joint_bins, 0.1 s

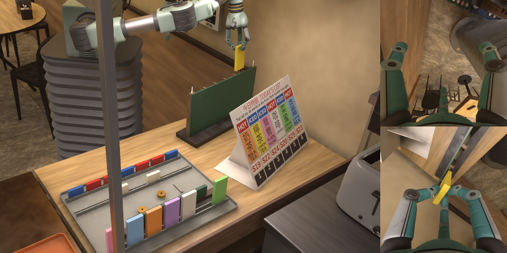R joints 104 1 -87 55 -132 120 54, 622 8 336, 19 -5 -98, -75 64 -18, 13, tips 0 -16 146, 11 8 145, -10 8 145. L joints -25 130 35 142 -86 76 -45, 299 263 288, 0 0 -100, 0 -100 0, 142, tips 0 82 147, 71 -41 147, -71 -41 147. Torso joints 455. Base. Camera 525 -1626 974, -5 84 -54, 100 9 5

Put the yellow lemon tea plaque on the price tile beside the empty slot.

127 129 129 130 127 128 129 0 128 128 128 128 128 128 128 128 128 128 128 128 128 128 128 128 255 128 128 128 128 128 128 128 128 128 128 128 128 128
